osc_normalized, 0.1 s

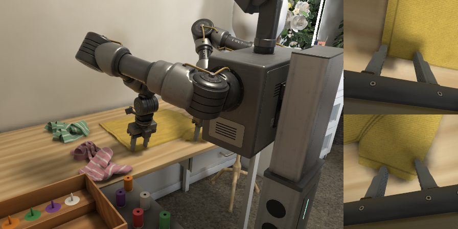R 339 -118 799, 17 -3 -99, -17 -98 0, 50. L 461 149 800, 25 -4 -97, -17 -99 0, 50. Base. Camera -342 852 1392, 61 -69 -39, -74 -68 4

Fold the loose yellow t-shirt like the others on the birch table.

[0.002, 0.001, -0.003, 0.000, 0.000, 0.000, 0.09, 0.000, 0.000, 0.000, 0.000, 0.000, 0.000, 0.09, 0.000, 0.000, 0.000]
